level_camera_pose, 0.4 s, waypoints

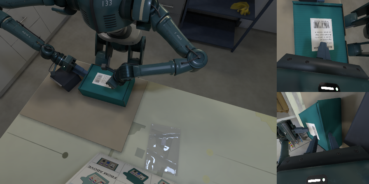R -311 705 488, 77 59 -25, -56 81 17, 36. L -158 702 438, -49 81 31, 53 0 85, 0. Base. Camera 810, -1 89 46, 100 1 0
R422676372577559475444581517036 L460676359451581531553500585000 B500500500

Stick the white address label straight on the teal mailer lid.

R424677371576559475443580516036 L461676359451582531553500585000
